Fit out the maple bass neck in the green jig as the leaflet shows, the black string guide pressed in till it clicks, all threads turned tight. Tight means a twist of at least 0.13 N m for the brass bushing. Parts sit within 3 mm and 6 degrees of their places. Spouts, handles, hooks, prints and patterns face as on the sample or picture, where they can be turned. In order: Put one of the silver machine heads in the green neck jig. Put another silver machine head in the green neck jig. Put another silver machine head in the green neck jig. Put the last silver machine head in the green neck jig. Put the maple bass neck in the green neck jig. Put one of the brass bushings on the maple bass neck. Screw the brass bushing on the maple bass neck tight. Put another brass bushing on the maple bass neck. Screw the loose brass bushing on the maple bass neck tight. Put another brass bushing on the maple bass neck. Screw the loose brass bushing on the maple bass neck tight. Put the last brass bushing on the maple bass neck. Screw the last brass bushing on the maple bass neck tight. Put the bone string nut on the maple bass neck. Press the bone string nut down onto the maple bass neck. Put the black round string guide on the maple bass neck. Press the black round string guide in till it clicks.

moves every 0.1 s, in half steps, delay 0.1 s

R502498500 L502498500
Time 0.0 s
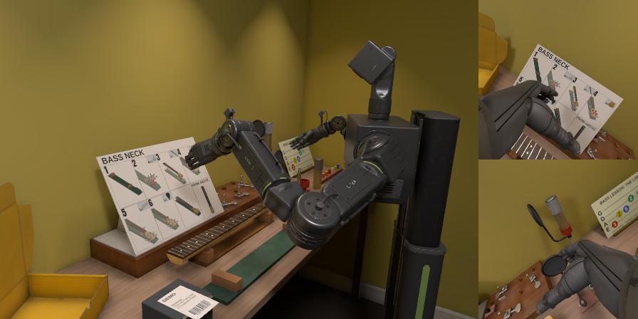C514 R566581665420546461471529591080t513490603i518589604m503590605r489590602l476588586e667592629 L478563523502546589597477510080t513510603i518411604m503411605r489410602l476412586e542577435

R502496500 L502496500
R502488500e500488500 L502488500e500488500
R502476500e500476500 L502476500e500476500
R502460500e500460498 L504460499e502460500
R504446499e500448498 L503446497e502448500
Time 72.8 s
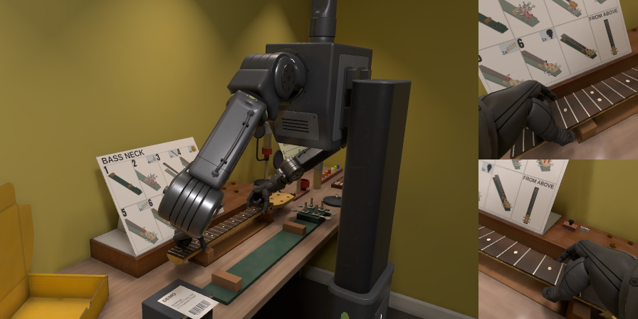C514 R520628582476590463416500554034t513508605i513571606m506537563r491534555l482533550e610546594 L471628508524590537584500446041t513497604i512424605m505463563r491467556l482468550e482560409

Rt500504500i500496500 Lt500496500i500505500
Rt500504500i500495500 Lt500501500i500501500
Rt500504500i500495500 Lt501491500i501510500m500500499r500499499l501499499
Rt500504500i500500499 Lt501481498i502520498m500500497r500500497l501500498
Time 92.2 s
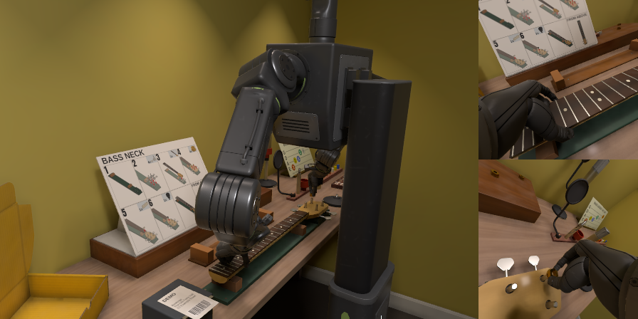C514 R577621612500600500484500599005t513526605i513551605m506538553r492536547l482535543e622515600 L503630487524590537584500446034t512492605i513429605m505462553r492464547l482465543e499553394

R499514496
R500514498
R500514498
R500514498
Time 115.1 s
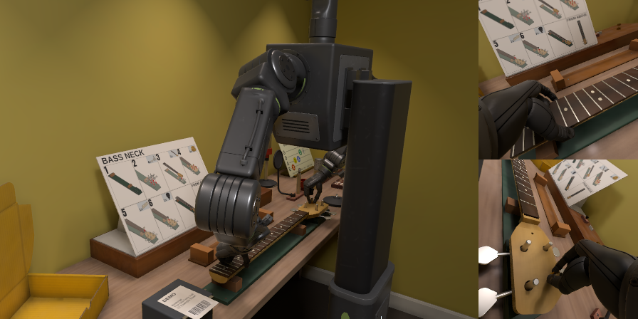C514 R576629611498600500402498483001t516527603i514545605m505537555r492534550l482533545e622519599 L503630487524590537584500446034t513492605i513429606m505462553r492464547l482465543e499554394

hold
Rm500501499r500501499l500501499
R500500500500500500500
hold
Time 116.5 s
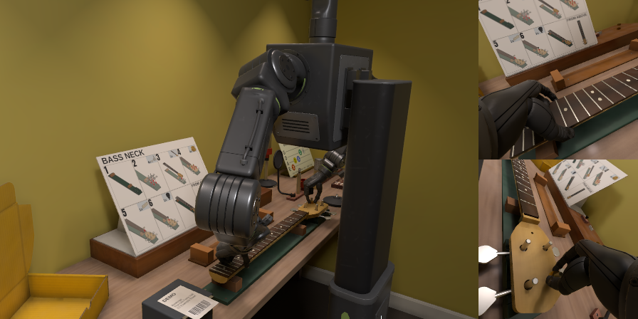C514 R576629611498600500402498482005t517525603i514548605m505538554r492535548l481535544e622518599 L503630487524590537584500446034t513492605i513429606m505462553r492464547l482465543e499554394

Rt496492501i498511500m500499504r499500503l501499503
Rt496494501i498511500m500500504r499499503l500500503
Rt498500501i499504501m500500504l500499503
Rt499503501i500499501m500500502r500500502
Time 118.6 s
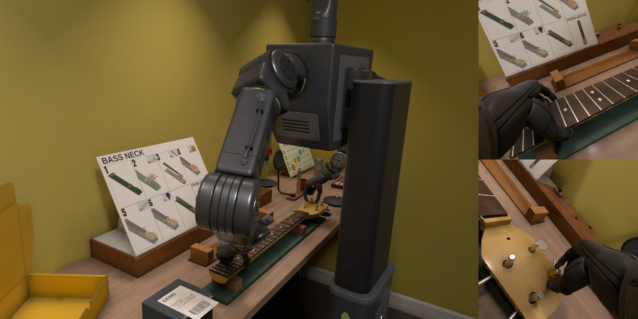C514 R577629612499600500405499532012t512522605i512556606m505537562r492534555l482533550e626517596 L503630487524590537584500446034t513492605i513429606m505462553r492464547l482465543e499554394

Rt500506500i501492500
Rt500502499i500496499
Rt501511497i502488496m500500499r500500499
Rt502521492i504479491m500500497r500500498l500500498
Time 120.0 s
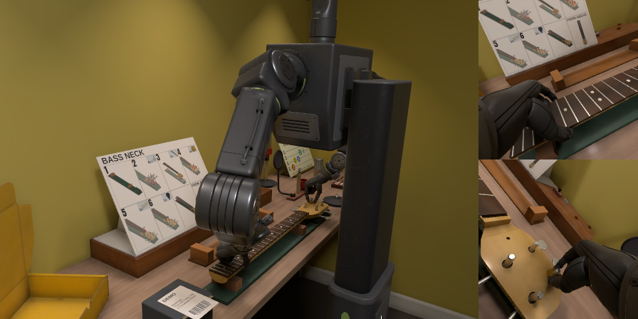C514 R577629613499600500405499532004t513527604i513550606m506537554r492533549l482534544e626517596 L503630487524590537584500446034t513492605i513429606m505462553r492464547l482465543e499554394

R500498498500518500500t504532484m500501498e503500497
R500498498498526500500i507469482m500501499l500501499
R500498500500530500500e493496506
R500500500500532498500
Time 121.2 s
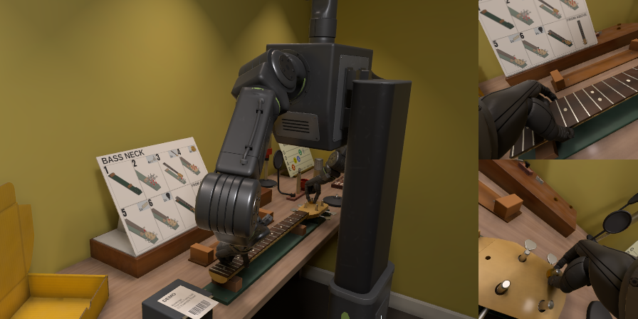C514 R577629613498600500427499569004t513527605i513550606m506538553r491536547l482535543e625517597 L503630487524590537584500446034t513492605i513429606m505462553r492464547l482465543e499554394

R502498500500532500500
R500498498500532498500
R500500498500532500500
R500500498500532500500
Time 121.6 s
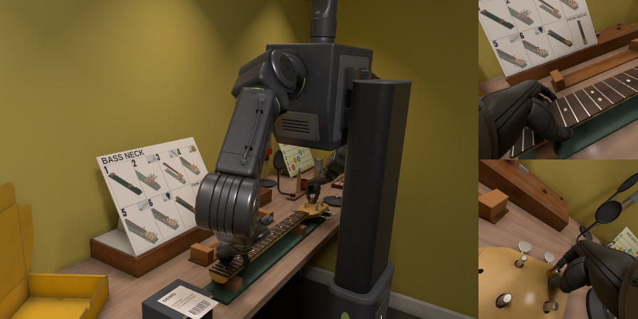C514 R577629613499600500440499580004t513527605i513550606m506538553r491536547l482535543e626518596 L503630487524590537584500446034t513492605i513429606m505462553r492464547l482465543e499554394

R501498498500532500500
R500498498500532500500
R500498500500532500500
R500500500498532500500
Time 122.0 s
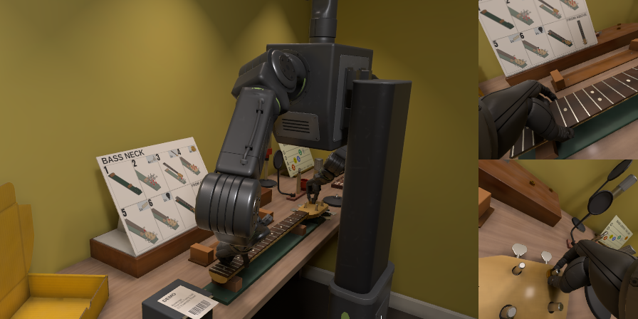C514 R577629613498600500453499588004t513527605i513550606m506538553r491536547l482535543e626521595 L503630487524590537584500446034t513492605i513429606m505462553r492464547l482465543e499554394

R500498500498532500500
R500498498500524500500
hold
Ri507470483
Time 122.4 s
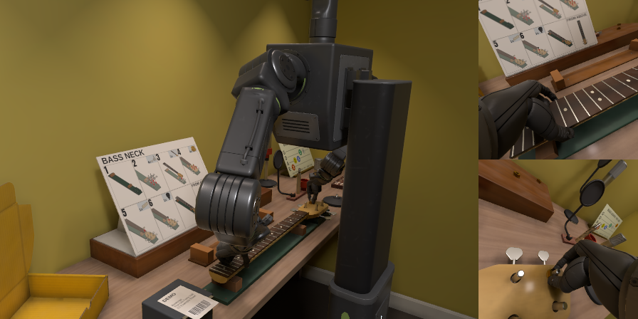C514 R577629613498600500469500595004t513527605i513550606m506538553r491536547l482535543e627523594 L503630487524590537584500446034t513492605i513429606m505462553r492464547l482465543e499554394

hold
hold
hold
Re485494514
Re475486525
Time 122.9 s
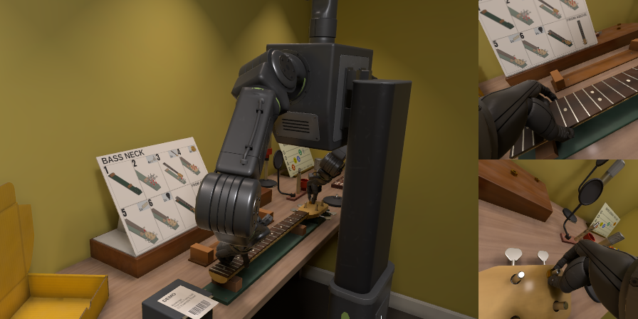C514 R577629612498600500470499595004t513527605i513550606m506538553r491536547l482535543e627523593 L503630487524590537584500446034t513492605i513429606m505462553r492464547l482465543e499554394

Re472484528
Re472486526
hold
Re478492518
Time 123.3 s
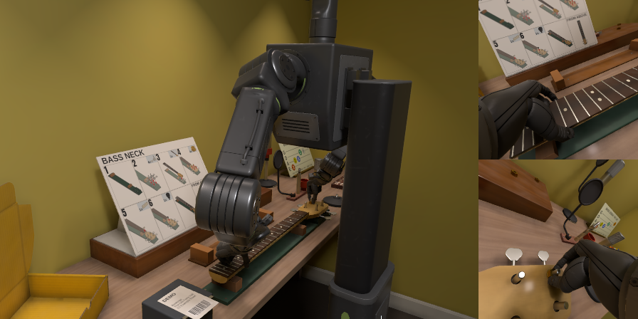C514 R577629612498600500470499595004t512527605i513550606m506538553r491536547l482535543e624522597 L503630487524590537584500446034t513492605i513429606m505462553r492464547l482465543e499554394

hold
R500498500e478490518
Re479492516
hold
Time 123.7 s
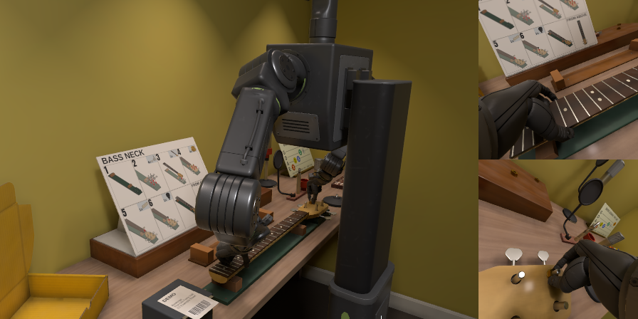C514 R577629612498600500470499595004t512527605i513550606m506538553r491536547l482535543e621520599 L503630487524590537584500446034t513492605i513429606m505462553r492464547l482465543e499554394

hold
Re488494509
hold
Re483494513
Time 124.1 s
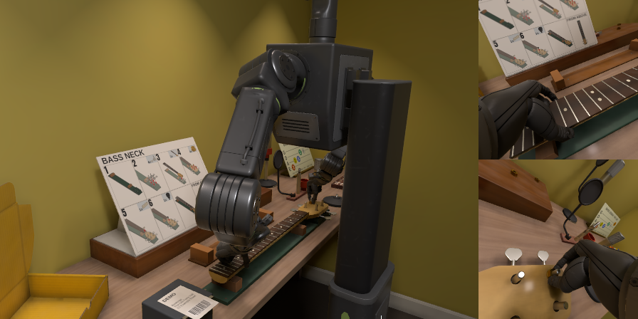C514 R577629612498600500470499595004t512527605i513550606m506538553r491536547l482535543e619520601 L503630487524590537584500446034t513492605i513429606m505462553r492464547l482465543e499554394

hold
Re481494513
hold
R500498500500502498500e477494514
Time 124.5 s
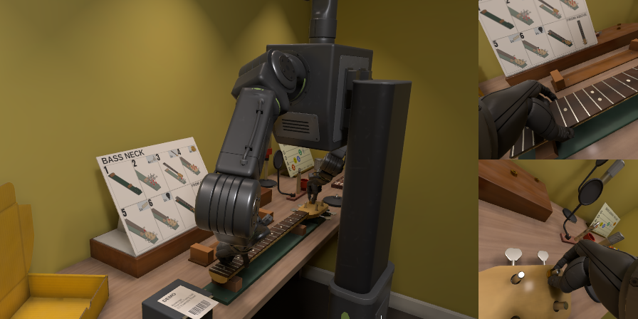C514 R577629612498600500470499596004t512527605i513550606m506538553r491536547l482535543e617519602 L503630487524590537584500446034t513492605i513429606m505462553r492464547l482465543e499554394

R500498500500510498500
R500500498498520500500
R504500499500522502500e467500517
R504500499500518502500e467498517
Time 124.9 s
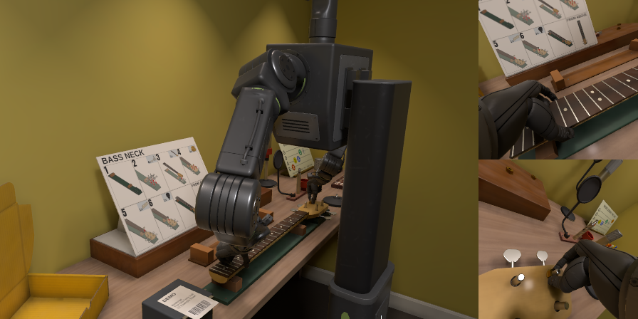C514 R577629612498600500476500597004t512527605i513550606m506538553r491536547l482535543e614518604 L503630487524590537584500446034t513492605i513429606m505462553r492464547l482465543e499554394

hold
hold
hold
hold
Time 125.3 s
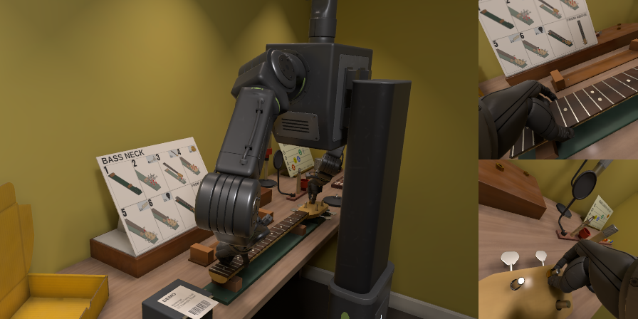C514 R578629612497600500482499598004t513527605i513549606m506538553r491536547l482535543e610518606 L502630487524590537584500446034t513492605i513429606m505462553r492464547l482465543e499554394

hold
Rt505531485i506471484
R502498500t502516495i502485495
Rt499500500i500501500
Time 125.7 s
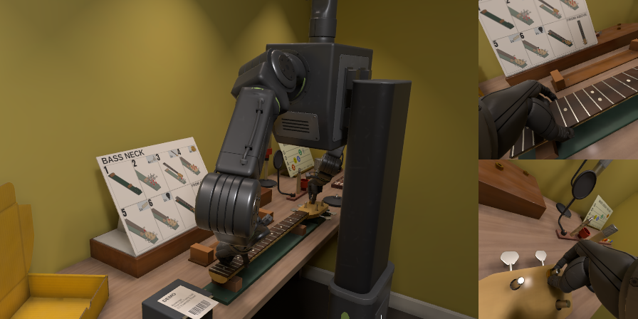C514 R578629612497600500482499598005t513526605i513550606m506538553r491536547l482535543e610518606 L502630487524590537584500446034t513492605i513429606m505462553r492464547l482465543e499554394

Rt499499500
Rt500499500i500501500
Rt500499499i500502499
Rt500498499i500503499
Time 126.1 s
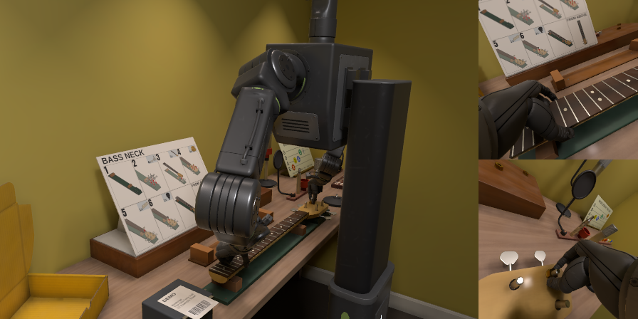C514 R578629612497600500482499598008t513524605i513552606m506538553r491536547l482535543e610518606 L502630487524590537584500446034t513492605i513429606m505462553r492464547l482465543e499554394

Rt500495499i500507499m500500503r500500501l500499501
Rt500496500i500505500m500499505r500498505l501498504
Rt500498500m500500505r500499504l500499503
Rt500501500m500500505r501498504l501499505
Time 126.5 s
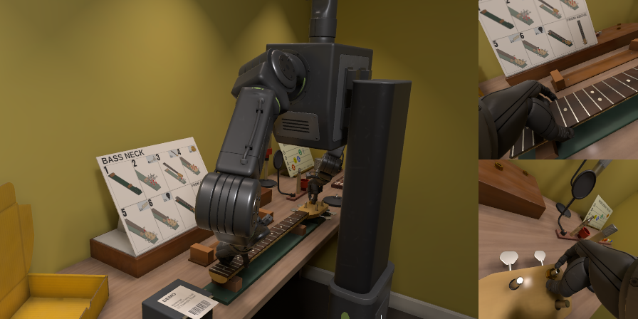C514 R578629612497600500482499598015t513520604i513558605m506537556r491535550l482534545e610518606 L503630487524590537584500446034t513492605i513429606m505462553r492464547l482465543e499554394

R500498498500494498500m500500504r500498503
R500498498501486496500m500500502l501499503e513498495
R500496498501476496500m499500502r500500502
R500496498501468496500l500500501
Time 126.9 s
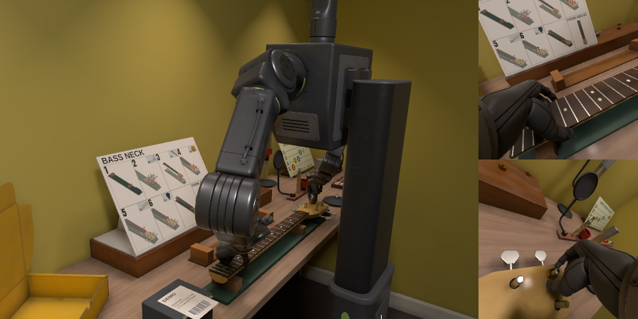C514 R578629612498600500479500598014t513521604i513558605m506537560r492533553l482533549e610518606 L503630487524590537584500446034t513492605i513429606m505462553r492464547l482465543e499554394

R500496498500468498500l500500501
Rm500499501r500501501
hold
hold
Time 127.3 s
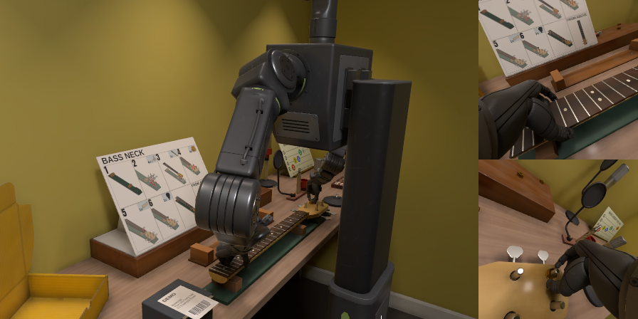C514 R578628612500600500464500593014t513521604i513558605m505537562r492534555l482533550e613517605 L503630487524590537584500446034t513492605i513429606m505462553r492464547l482465543e499554394

R500498500r500500501
hold
Lt502485499i500514499
R493500489500502500500e501506498
R485500473502504500500e494516500
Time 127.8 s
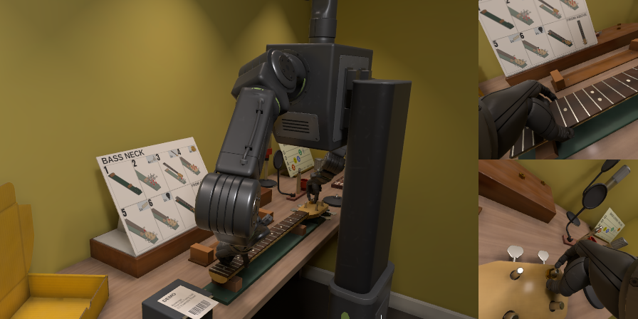C514 R578628612500600500463500593013t513521604i513558605m505536562r492534556l482533550e614517604 L503630487524590537584500446034t513492605i512429605m505462553r492464547l482465543e499554394

R484500469502506500500e494518500
R494500477
R507500494
R516500504
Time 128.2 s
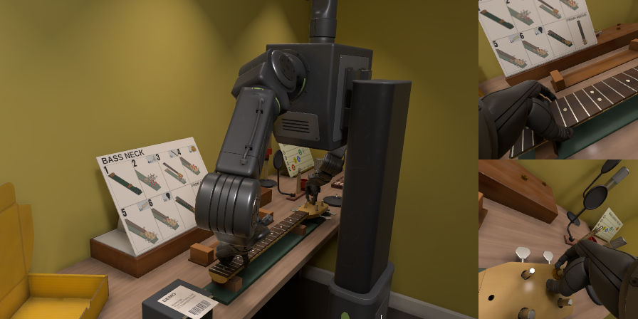C514 R576629609500600501466500594014t513521604i513558605m505536562r492534556l482533550e613518604 L503630487524590537584500446034t513492605i512429605m505462553r492464547l482465543e499554394

R520500507i499499500
R524500506
R525500500i499497500
R523498494
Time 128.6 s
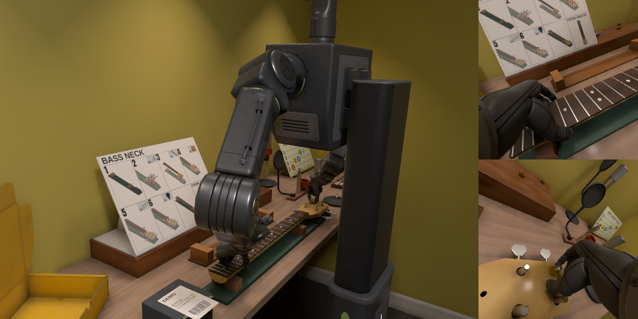C514 R578629610500600501466500594015t513521604i512560606m505536562r492534556l482533550e614518604 L502630488524590537584500446034t513492605i512429605m505462553r492464547l482465543e499554394

R513498509i500495499e513496493
R500498539e513496493
R487500547i500495499
R483498531i500499500
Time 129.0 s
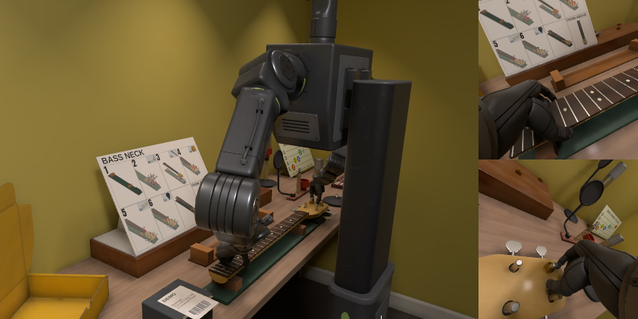C514 R580629613500600500466500594013t513521604i512557605m505536562r492534556l482533550e616517603 L503630487524590537584500445034t513492605i512429605m505462553r492464547l482465543e499554394

R483498506i500501500
R481498490
R480498487t500501500
R477500491
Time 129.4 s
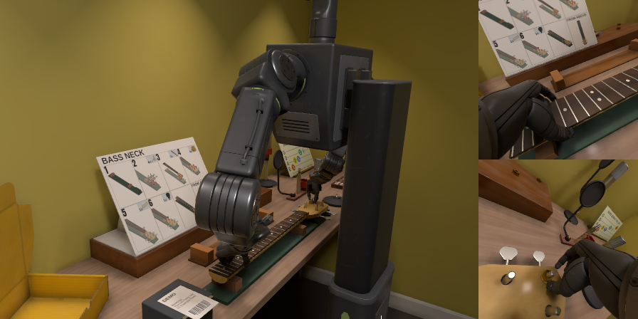C514 R578629615500600500466500594014t512520604i513557605m505536562r492534556l482533550e616517603 L503630487524590537584500445034t513492605i512429605m505462553r492464547l482465543e499554394

R477500498t501502500
R479500505t502503500
R487498489t503504500
R500498459t504506500
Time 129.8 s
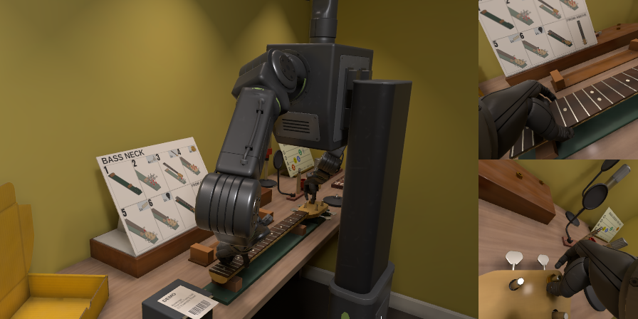C514 R575629614500600500466500594018t510517605i513557605m505536562r492534556l482533550e615518603 L503630487524590537584500446034t513492605i512429605m505462553r492464547l482465543e499554394

R510500452t504508499
R516500467t502504499
R518500491t499500500
R518500506t499498500 Lt501486499i502515499
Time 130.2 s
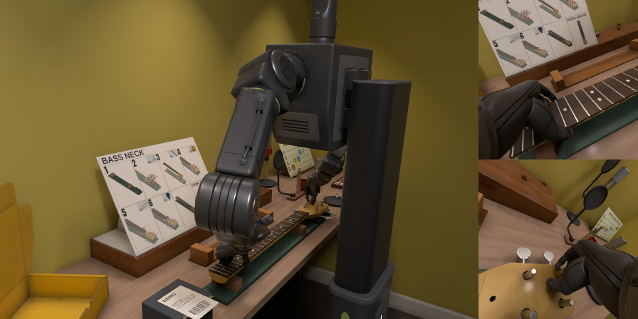C514 R575629609500600501466499594011t514523604i513558605m505536562r492534556l482533550e615519603 L502630487524590537584500446034t513492605i512429605m505462553r492464547l482465543e499554394

R521500509
R525500508
R529500501
R530500494i499497500
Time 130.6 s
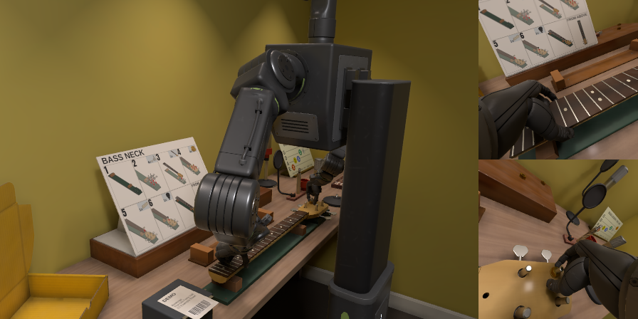C514 R577629610500600500465499594014t513521604i513560605m505536562r492534556l482533550e616518603 L502630487524590537584500446034t513492605i513429606m505462553r492464547l482465543e499554394

R517498510
R500498539i500494500
R488498549
R481498532i500498499
